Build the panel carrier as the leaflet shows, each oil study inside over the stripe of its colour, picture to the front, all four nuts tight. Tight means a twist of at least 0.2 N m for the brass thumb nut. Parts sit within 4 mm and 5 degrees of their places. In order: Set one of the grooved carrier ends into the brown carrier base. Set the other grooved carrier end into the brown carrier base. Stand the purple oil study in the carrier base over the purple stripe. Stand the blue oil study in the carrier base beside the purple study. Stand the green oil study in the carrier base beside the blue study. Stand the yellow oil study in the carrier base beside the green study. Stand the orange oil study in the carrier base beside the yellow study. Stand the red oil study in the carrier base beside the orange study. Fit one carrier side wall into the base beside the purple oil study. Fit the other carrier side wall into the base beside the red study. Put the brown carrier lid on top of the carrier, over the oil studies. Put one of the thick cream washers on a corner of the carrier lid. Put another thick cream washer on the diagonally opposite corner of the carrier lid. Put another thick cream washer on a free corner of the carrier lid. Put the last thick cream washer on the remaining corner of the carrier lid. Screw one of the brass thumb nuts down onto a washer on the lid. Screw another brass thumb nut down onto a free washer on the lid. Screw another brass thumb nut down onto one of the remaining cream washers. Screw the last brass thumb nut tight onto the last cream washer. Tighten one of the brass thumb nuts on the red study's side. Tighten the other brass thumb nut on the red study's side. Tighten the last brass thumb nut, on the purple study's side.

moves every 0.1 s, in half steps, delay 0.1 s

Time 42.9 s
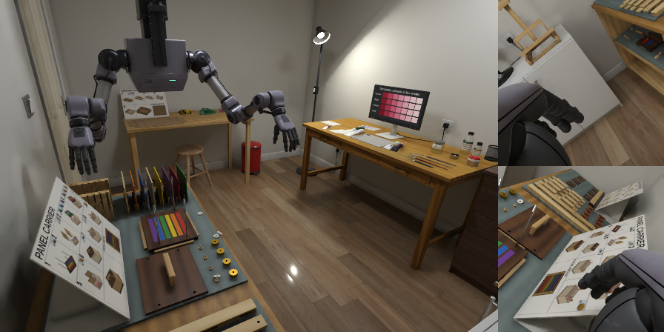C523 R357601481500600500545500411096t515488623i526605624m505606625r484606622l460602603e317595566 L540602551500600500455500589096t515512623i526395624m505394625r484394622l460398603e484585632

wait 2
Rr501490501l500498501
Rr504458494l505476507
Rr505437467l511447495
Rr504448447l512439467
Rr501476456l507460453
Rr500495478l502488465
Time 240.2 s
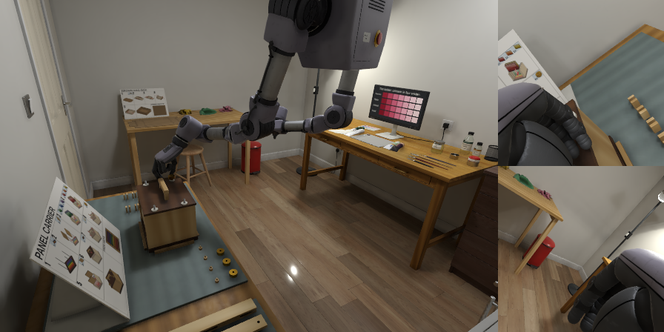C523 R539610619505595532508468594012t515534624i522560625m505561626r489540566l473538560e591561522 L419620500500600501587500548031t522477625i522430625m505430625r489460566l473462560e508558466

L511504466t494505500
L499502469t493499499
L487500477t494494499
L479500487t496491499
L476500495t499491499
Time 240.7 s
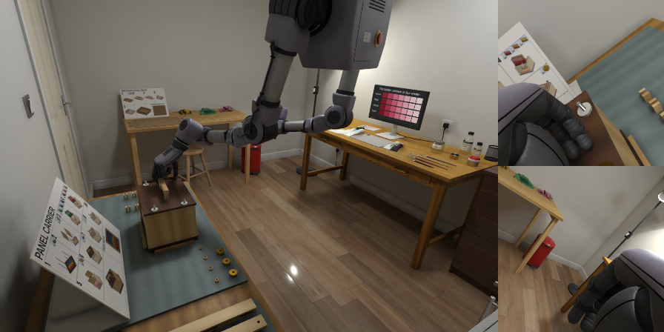C523 R539611618505595532508468594012t515534624i522560625m505561626r489540566l473538560e591561522 L419621494500600500588500548038t512483625i522430625m505430625r489460566l473462560e509559462

L476498506t502491499
L480498518t503493499
L487500526t505496500
L494500531t506499501
L505502529t506503501
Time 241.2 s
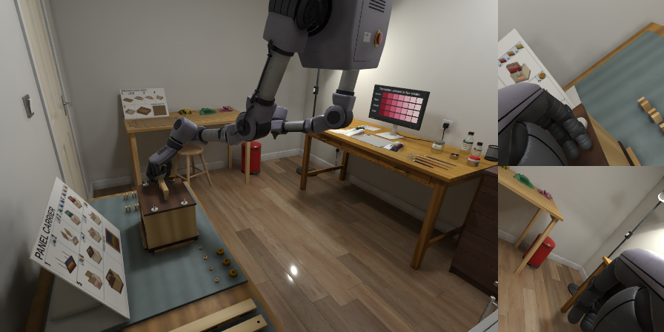C523 R538611618505595532508468594012t515534624i522560625m505561626r489540566l473538560e591561522 L414621496500600500588500548024t511470623i522430625m505430625r489460566l473462560e504557464

L516504525t505506502
L525504516t503508502
L528504505t501510502
L530504492t498510501
L526504485t496510501
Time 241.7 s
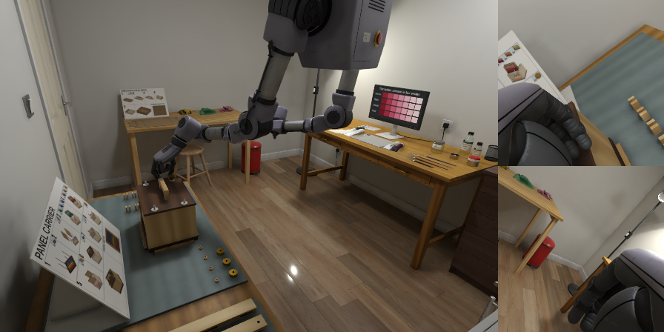C523 R538610618505595532508468594012t515534624i522560625m505561626r489540566l473538560e591561522 L418620501500600500587500548026t521472624i522430625m505430625r489460566l473462560e506557468

L519506485t494508501
hold
Lt493499500
Lt494496499
Lt495494499
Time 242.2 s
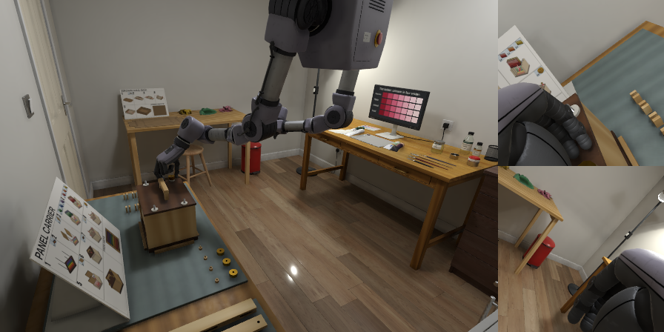C523 R539610618505595532508468594012t515534624i522560625m505561626r489540566l473538560e591561522 L420621499500600501587500548038t515483625i522430625m505430625r489460566l473462560e509558466

Lt496493499
Lt498491499
L501500493t499490498
L502500483t500489498
L499500473t501489498
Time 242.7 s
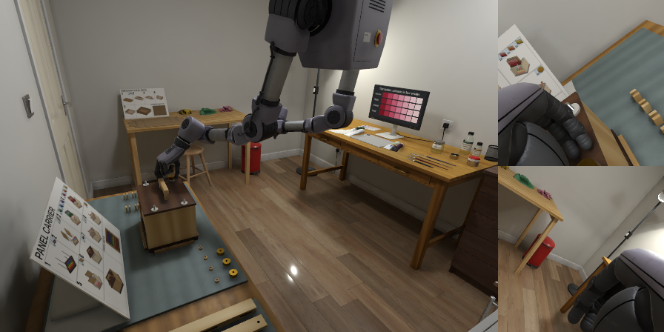C523 R539610618505595532508468594012t515534624i522560625m505561626r489540566l473538560e591561522 L421621499500600500588499548036t512481625i522430625m505430625r489460566l473462560e509558466

L489500472t501489498
L481500478t502489498
L478498489t504490499
L475498500
L476500511t504497500
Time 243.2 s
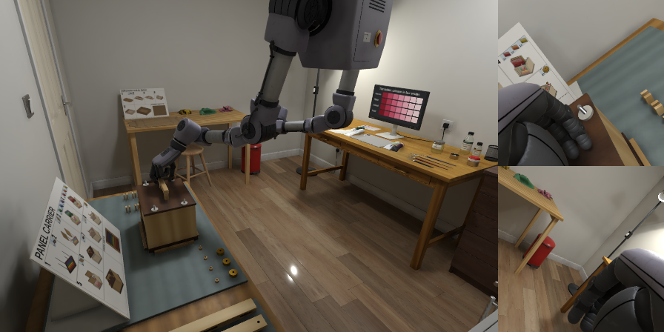C523 R539611618505595532508468594012t515534624i522560625m505561626r489540566l473538560e591561522 L417621493500600500588500548025t513470623i522430625m505430625r489460566l473462560e508558462

L483500519t504500501
L490500524t503503501
L498500526t502505501
L509502525t501507501
L515502519t500507501
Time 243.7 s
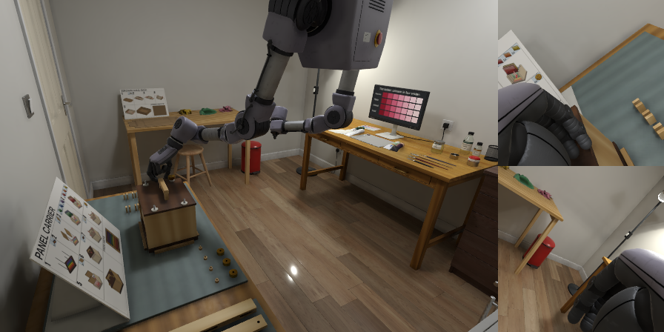C523 R539611618505595532508468594012t515534624i522560625m505561626r489540566l473538560e591561522 L414621499500600500588500548023t517469623i522430625m505430625r489460566l473462560e503556466

L523502508t498508501
L527502499t497507501
L525502488t496507501
L522504478
L515504469t493504500
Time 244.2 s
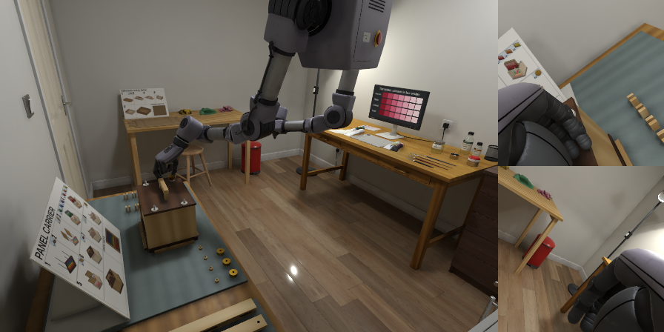C523 R539610619505595532508468594012t515534624i522560625m505561626r489540566l473538560e591561522 L420621501500600501587500549033t519478625i522430625m505430625r489460566l473462560e507557467

L503502469
L491500471t495496499
L483498477t498493499
L477498488t500493500
L474498498t502492500
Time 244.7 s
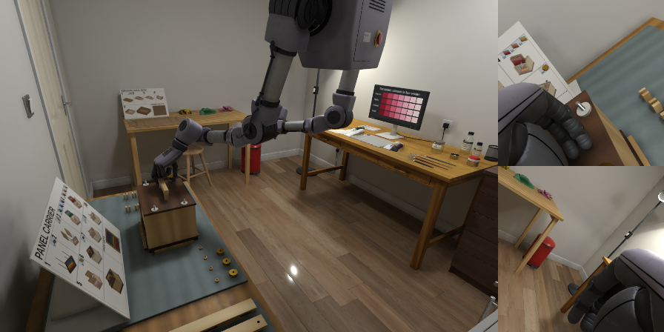C523 R539611618505595532508468594012t515534624i522560625m505561626r489540566l473538560e591561522 L418621494500600500588500548034t511479624i522430625m505430625r489460566l473462560e508558462

L476500511t503494500
L481498520t505495500
L488498527t507497500
L497500531t507501500
L509502529t505504501
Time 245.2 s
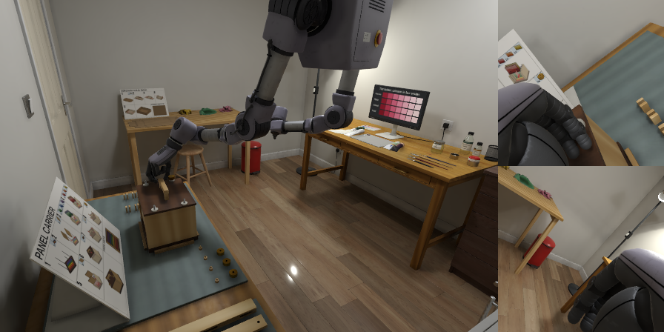C523 R538611618505595532508468594012t515534624i522560625m505561626r489540566l473538560e591561522 L414621498500600500588500548023t515469623i522430625m505430625r489460566l473462560e503556466

L519504522t503506501
L524504510t501507501
L527504499t499507501
L528504489t497508501
L523504485t495508501
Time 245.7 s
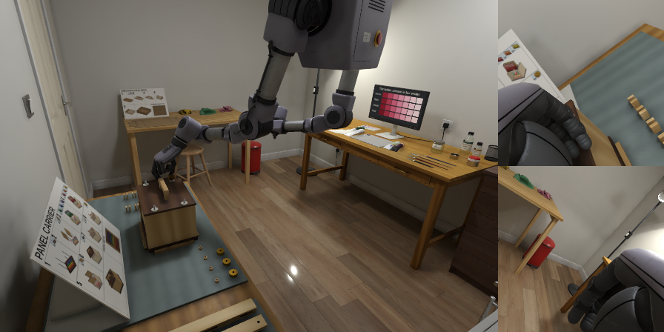C523 R539610619505595532508468594012t515534624i522560625m505561626r489540566l473538560e591561522 L419621501500600501587500549028t522474624i522430625m505430625r489460566l473462560e507557467

Lt494507501
L504502491t493502500
Lt493498499
Lt494496499
Lt495494499
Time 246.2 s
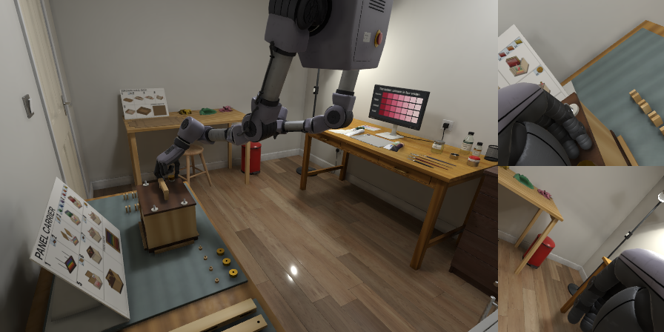C523 R539610618505595532508468594012t515534624i522560625m505561626r489540566l473538560e591561522 L420621500500600500587500549037t515483625i522430625m505430625r489460566l473462560e509558466

Lt497493499
Lt498491499
L503498498500502500500t500491499
L507498501500506500500t500490499
L508498502498506501500t501490498
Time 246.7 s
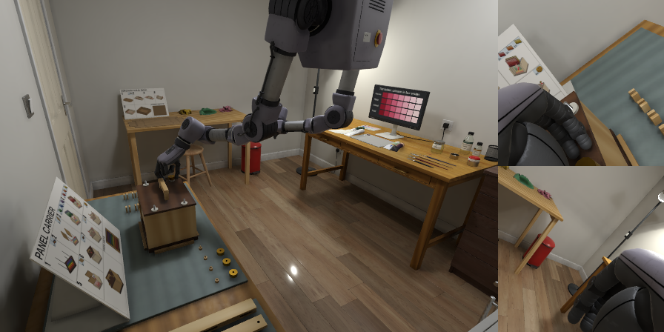C523 R539611618505595532508468594012t515534624i522560625m505561626r489540566l473538560e591561522 L422621500500600501588499547033t513478625i522430625m505430625r489460566l473462560e510558466

L506496503498506501500
L506496503500506500500t501493499
Lt501495499
hold
Lt501498500i500501500m500501500
Lt501501501i500504500m500505500
Lt501502501i500505500
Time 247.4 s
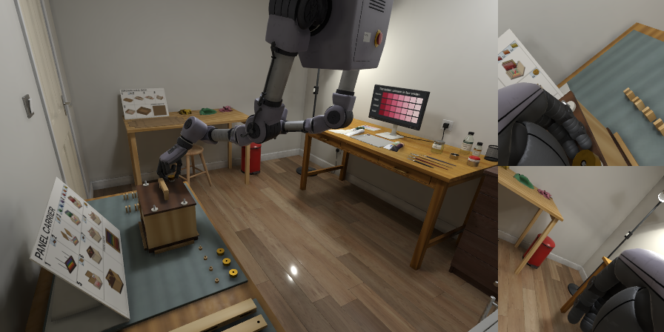C523 R539611618505595532508468594012t515534624i522560625m505561626r489540566l473538560e591561522 L423621500500600500590500544027t514473624i522431625m505431625r489460566l473462560e512558465

Li500505500m500505500
Li500505500m500506500
Li500505500
Li500501500m500503500
Lt501488497i500505498m500505497r500500499l500500499
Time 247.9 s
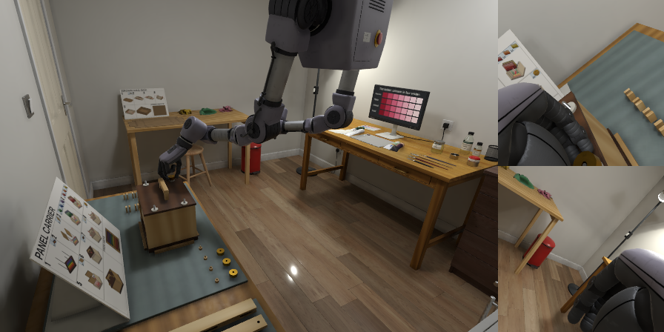C523 R539611618505595532508468594012t515534624i522560625m505561626r489540566l473538560e591561522 L423621500500600500590500544022t515475625i522437626m505438626r489460566l473462560e512558465

Lt503475492i499511496m500511494r500500497l500500497
Lt504464485i499518493m500516491
Lm500517491r500500497
Lt504466486i498519493r500500497l500500498
Lm500517492l500500498
L500500500500512500500r500500497l500500498
